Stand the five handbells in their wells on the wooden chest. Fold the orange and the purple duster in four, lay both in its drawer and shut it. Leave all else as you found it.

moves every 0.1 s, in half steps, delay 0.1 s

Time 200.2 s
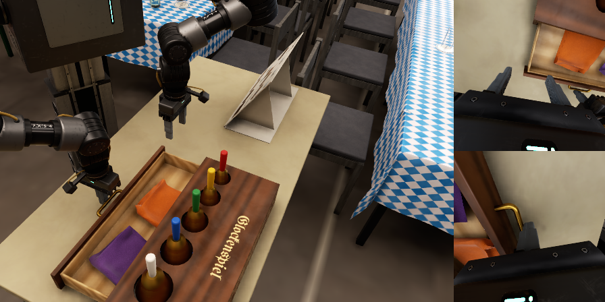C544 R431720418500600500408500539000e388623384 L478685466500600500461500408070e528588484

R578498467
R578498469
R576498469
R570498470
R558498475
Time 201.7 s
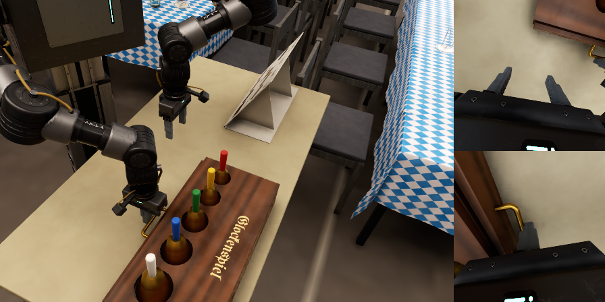C544 R463720405499600500408499539000e412621399 L478685466500600500461500408070e528588484

R512498495
hold
hold
R488494505
R463486514498500498540
R443464523500500498540e453472455
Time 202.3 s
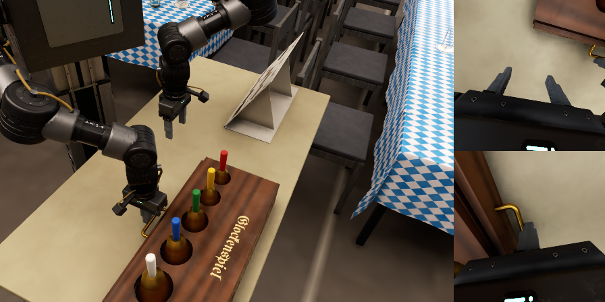C544 R463720405500600500408500539000e411621398 L478685466500600500461500408070e528588484

R434438526500500500540
R438416524500500500540
R449410521500500500540e466432468
R461422516502500500531e479426479
R469440512502500502500e485442485
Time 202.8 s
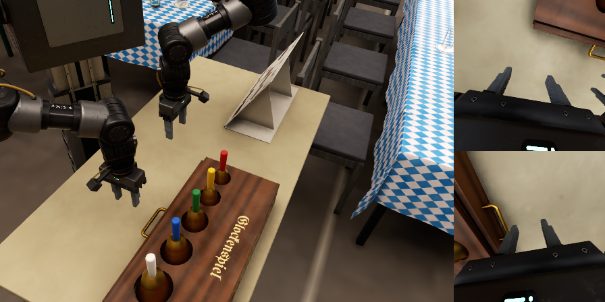C544 R447701411501600499408501539061e398605386 L478685466500600500461500408070e528588484

R482470507e492474494
R492490504
hold
hold
hold
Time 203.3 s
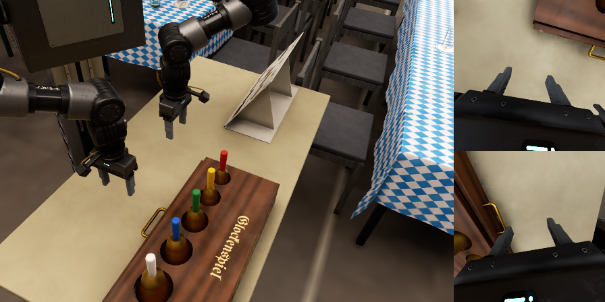C544 R444695413500600500408500539070e397601385 L478685465500600500461500408070e528588484

hold
hold
R500498502
hold
hold
R500500500
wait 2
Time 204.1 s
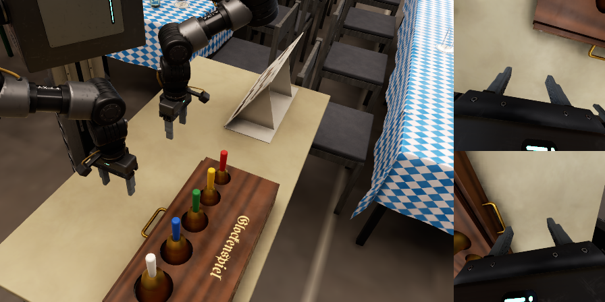C544 R444695413500600500408500539070e397601385 L478685465500600500461500408070e528588484

hold
hold
hold
hold
hold
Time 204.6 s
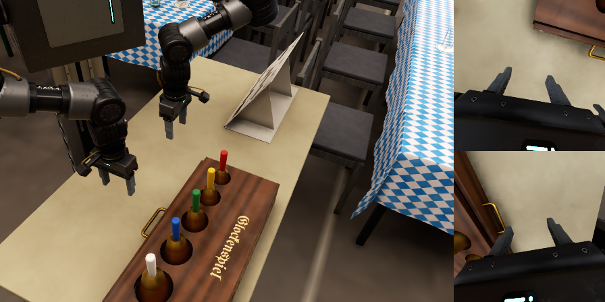C544 R444695413500600500408500539070e397601385 L478685465500600500461500408070e528588484

done
